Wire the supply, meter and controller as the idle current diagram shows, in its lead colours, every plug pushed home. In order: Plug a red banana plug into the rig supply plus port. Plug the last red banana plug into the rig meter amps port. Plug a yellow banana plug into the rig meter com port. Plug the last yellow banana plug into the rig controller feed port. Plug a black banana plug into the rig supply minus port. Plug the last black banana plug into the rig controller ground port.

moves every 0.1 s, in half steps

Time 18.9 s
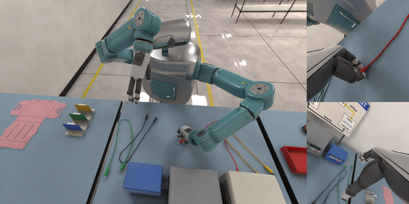C550 R484591342500600500459500409096t515488623i521606624m504606625e441582397 L532679331487599495538500408011t515469625i521443626m504442625e600605343

L500486500t500494498i500506498m500501499
L499468498500496500500t501483495i499511497m500502498
L495442493500486500500t502476491i499516494m500503497
L492424486500472500500t503476491i499516493m500506497
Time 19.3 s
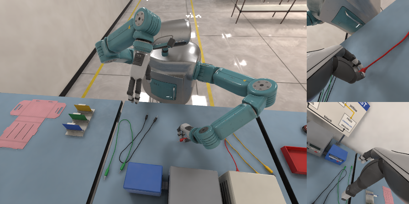C550 R484591342500600500459500409096t515488623i521606624m504606625e441582397 L531670330487599494545500411008t514466624i521444626m504442625e601603344

L486434478500454500500
L481458471500442500500t503478492
L477482468500436500500
L477498468500434500500t504478492
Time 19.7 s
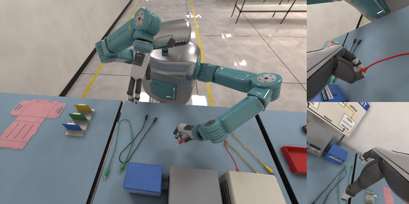C550 R484591342500600500459500409096t515488623i521606624m504606625e441582397 L527662323492599489578499437008t514466624i522445625m504442625e605598348

L478508466500434500500
L477514462501436502500
L479518457501442502500
L481522456498452501500
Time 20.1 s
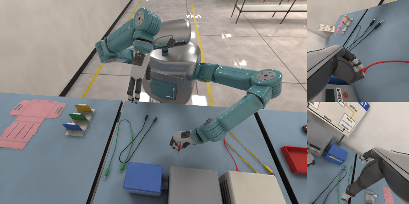C550 R484591342500600500459500409096t515488623i521606624m504606625e442582397 L523665315497599487597500478008t514466624i522445625m504442625e604595349

L488522462498468501500
L492518471500484500500
L497510484
hold
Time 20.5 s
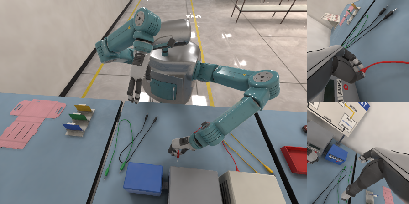C550 R484591342500600500459500409096t515488623i521606624m504606625e442582397 L521668310498599487599500489008t514466624i522445625m504442625e601595348

L500500500498500501500
hold
hold
L499498487508500499500
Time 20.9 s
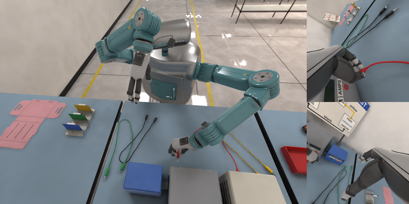C550 R484591342500600500459500409096t515488623i521606624m504606625e442582397 L521668309498599487599500489008t514466624i522445625m504442625e601595348

L496498476516498497500e483520481
L494498467516496497500e481528478
L494498467513496499500e484532479
L496500471t505477492i498516493
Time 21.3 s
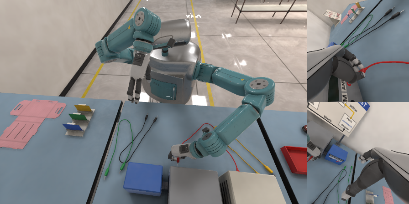C550 R484591342500600500459500409096t515488623i521606624m504606625e441582397 L520668303500600497600500491008t514466624i522445625m504442625e597600343

L498500475502500499500
L497498479
L497500484500500500500
L497502484e494516492
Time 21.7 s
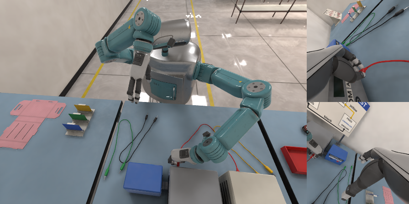C550 R484591342500600500459500409096t515488623i521606624m504606625e442582397 L520668299500600498600500491008t515466624i522445625m504442625e594602341

L498500486e497516493
L499500487
hold
Li497518492
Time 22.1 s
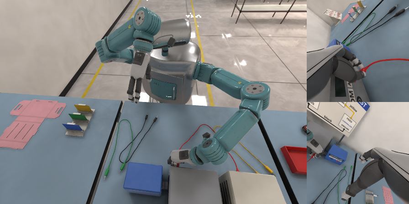C550 R484591342500600500459500409096t515488623i521606624m504606625e442582397 L519668299500600499600500490008t517466624i522444626m504443625e594604340

hold
hold
L503500507t499478491i504517493m501504498
L504500520
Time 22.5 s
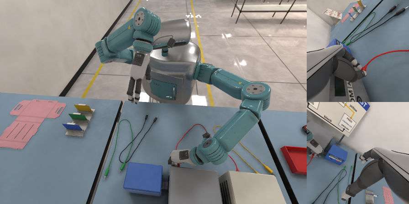C550 R484591342500600500459500409096t515488623i521606624m504606625e441582397 L519668298500600498600500491006t520465624i517444625m504445624e594604341

hold
L502500505t497478491i498518492m500503499
hold
hold
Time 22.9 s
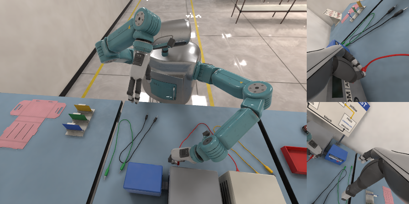C550 R484591342500600500459500409096t515488623i521606624m504606625e442582397 L520668300500600498600500491006t516465624i517443626m504445624e596603341

hold
L499500494511532495500
L498500490521558493500
L495500493516546497500
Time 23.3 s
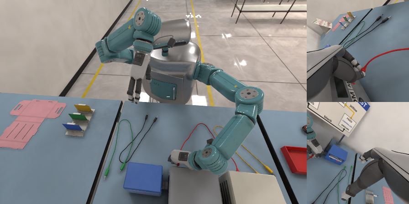C550 R484591342500600500459500409096t515488623i521606624m504606625e442582397 L520668299503600506594499466006t515465624i516443625m504445624e588607338

L497498497507518501500t500479492i504520492m500502500
L500498496
L500500489
L498502486t500480492i498518492m500505497
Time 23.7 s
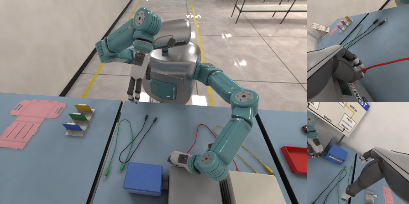C550 R484591342500600500459500409096t515488623i521606624m504606625e442582397 L520668298503600508593500463005t512464623i524445626m504443625e584609336

L496500486
L499500492t508483494m500502499
Lt511484494i494517492m500502500
L500500500t510484494i494513494m501504499
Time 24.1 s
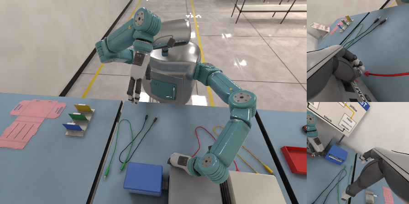C550 R484591342500600500459500409096t515488623i521606624m504606625e442582397 L519668296503600508593500463000t512454620i522456622m504445624e582609335

Lt506490497i497506498m501504499
Lt505491497i498505498
Lt504508504i500494503m500500501
Lt504505504i500495503m499503501
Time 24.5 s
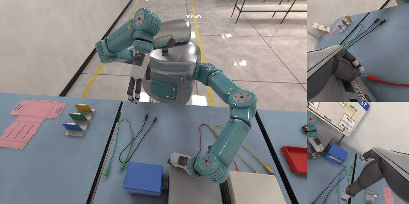C550 R484591342500600500459500409096t515488623i521606624m504606625e442582397 L519668296503600508593500463000t511455621i520454623m505445625e582609335

L501500497t505503504
L500500496i501498501m500504500
Lt503498500i500503499m500502499
Lt502497499m500502499
Lm500502499
Lt502497499
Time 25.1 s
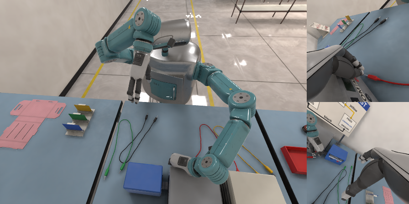C550 R484591342500600500459500409096t515488623i521606624m504606625e442582397 L519668296503600508593500463000t513458624i521450626m504448625e581610335

L499500494500502500500
L501500487500506500500
L502502484500508500500e476516491
L502502484500508500500e477518493
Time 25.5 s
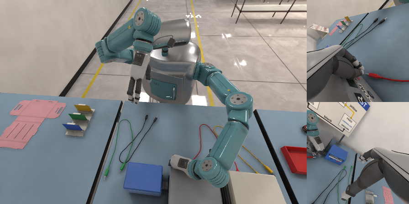C550 R484591342500600500459500409096t515488623i521606624m504606625e442582397 L519668294503600508592500460000t514458624i521450626m504449625e579611334

L501502482e480516494
L501502478t500498499i500503499
L500502476i500503499
L500502476t499499499
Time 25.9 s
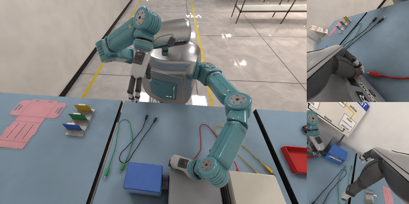C550 R484590343500600500459500409096t515488623i521606624m504606625e442582397 L519668293503600505591499458000t517457624i522448626m504450625e578612334

L500502480506498499500i500503499
L501500488508494499500t499491496i499509496m500503499
L500500491t500479489i498518491m501507496
Lt503470482i496524487m501510494
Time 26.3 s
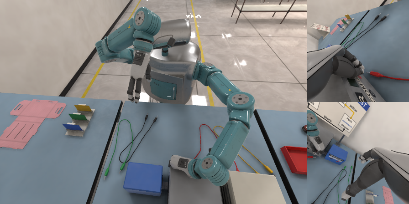C550 R484591342500600500459500409096t515488623i521606624m504606625e441582397 L519668293502600504593500462000t516455623i521448626m504451624e580612334

hold
Lt504472484i501526487
Lt504473485i498524488m500507496
L502500499504502500500t502483491i498517492m500500499
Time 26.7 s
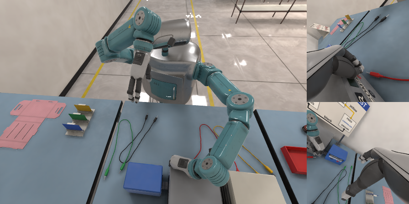C550 R484590343500600500459500409096t515488623i521606624m504606625e442582397 L519668293502600505592500462000t516452622i522447626m505453623e580612334

L505498511502500504500t500507500i500493500m500487502
L508498518497500508500t500527503i501477500m500469504
L510498522493500514500t500532503i501477500m499474503
L509498520488498518500t500527502i501480499m500484500
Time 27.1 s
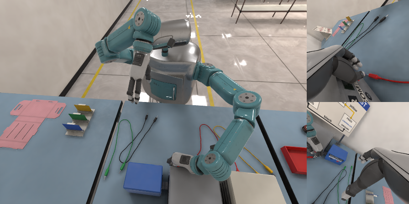C550 R484591342500600500459500409096t515488623i521606624m504606625e441582397 L520667296496600501593504463027t515472624i521430626m504429626e588611336

L508502514487496519500t500514500m500491499
L508504508486496517500
L509504505486496517500i501499500
L509504505487496519500
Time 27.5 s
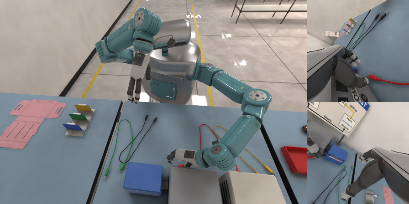C550 R484591342500600500459500409096t515488623i521606624m504606625e442582397 L521668298483598490593512465049t515485624i521421625m504421625e600613341

L508506503485494520500
L508510503484494518500
L508514503486494517500
L506520504486494517500
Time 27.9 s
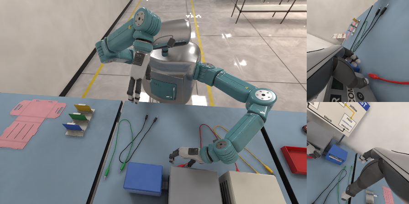C550 R484591342500600500459500409096t515488623i521606624m504606625e442582397 L523669298471593478592521467050t515486624i521421625m504421625e609617345

L505528502487494515500e528514518
L505532502490494511500
L503532501494496507500
L501524502
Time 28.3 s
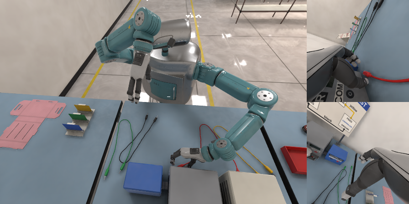C550 R484591342500600500459500409096t515488623i521606624m504606625e441582397 L523676298464588470591526469050t515486624i521421625m504421625e613621348

L500514500499500503500
L501506508
L504504520
L505504535e517490514
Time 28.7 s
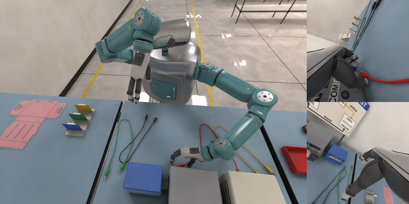C550 R484591342500600500459500409096t515488623i521606624m504606625e441582397 L524677300463588469591527468050t513485624i521421625m504421625e614622349

L507502545e521486519
L508502553t503501500
L508502553
L507502545t504501500
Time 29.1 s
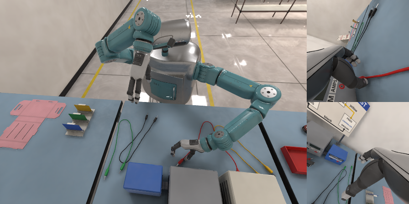C550 R484591342500600500459500409096t515488623i521606624m504606625e442582397 L525677309464588469591527468049t513485624i521421625m504421625e619620354

L506500533t504501501
L504484518502504499500t504501501
L502464505503508497500t504501501
L501448497504528489500t501500500
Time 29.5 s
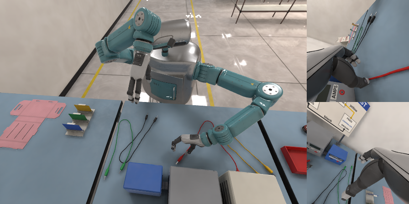C550 R484591342500600500459500409096t515488623i521606624m504606625e442582397 L526674315464588471590526466051t517486625i521421625m504421625e622619356

L501440493505550482500t499500500
L500450491506564478500t498500499
L499464492505570476500
L499478492502570475500t499500500
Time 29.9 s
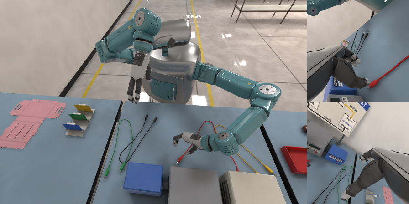C550 R484591342500600500459500409096t515488623i521606624m504606625e442582397 L527664314469594488572515432050t516486624i521421625m504421625e609612346

L499484492498568475500
L498490495494564476500e411484462
L498494496492560477500e420488472
L498496496495546483500
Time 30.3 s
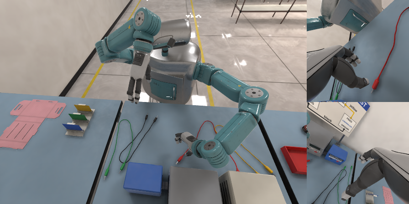C550 R484591342500600500459500409096t515488623i521606624m504606625e442582397 L527661313482598497534503406050t516486625i521421625m504421625e591608338

L499498498495528489500
L500500500498514495500
hold
hold
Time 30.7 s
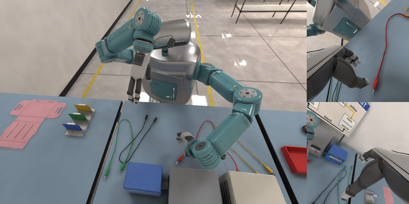C550 R484591342500600500459500409096t515488623i521606624m504606625e442582397 L527661313486599497521500402050t516486625i521421625m504421625e585607337

L498508495500488500500t500498500i500501500m500501500
L498516490500476500500t500493500i500507500m500507500
L498524486500460500500t500496500i500505500m500505500
L497532484500450500500t500491499i500506500m500503500
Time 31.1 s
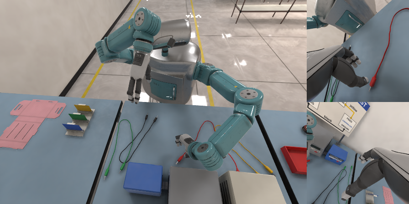C550 R484591342500600500459500409096t515488623i521606624m504606625e442582397 L527664311487599495537500407041t516482625i521425625m504425625e588608337

L495538483498448501500t499499500i500501500m500501500
L495542483498450501500t499496500i500505500m500505500
L496544486500460500500t500497500
L498544490500472500500t500496500i500504500m500505500
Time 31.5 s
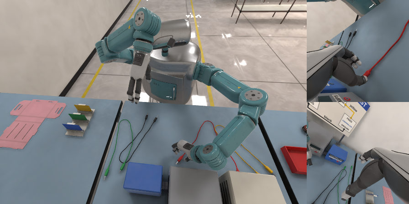C550 R484591342500600500459500409096t515488623i521606624m504606625e442582397 L526672308490599491565500424035t515479624i521429625m504428625e594611339

L499534494500484500500t501490498i499506499m500503499
L499520498498492501500t502478494i499514497m500507498
L500508500t500498500i500501500m500501500
Lt499506502i500496501m500499501
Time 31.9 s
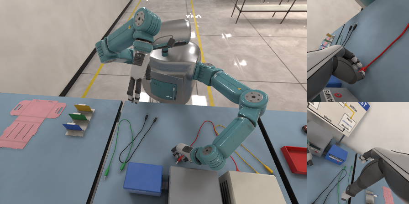C550 R484591342500600500459500409096t515488623i521606624m504606625e442582397 L526678307491599489573499431011t516463622i521439624m504435624e595612339

Lt499513503i501492502
Lt499507501i500496501
L500502500t500498500i500502500m500502500
L500504500t500493500i500506500m500505500
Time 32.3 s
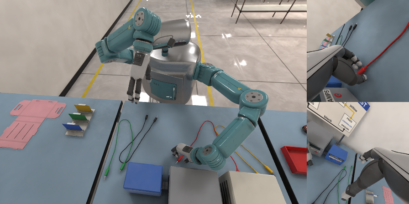C550 R484591342500600500459500409096t515488623i521606624m504606625e442582397 L526678307491599489573499431027t515475624i521432626m504432625e595612339

L500506500t500494500
Lt500495500i500505500m500505500
Lt500496500i500506500m500505500
Lt500496500i500506500m500505500
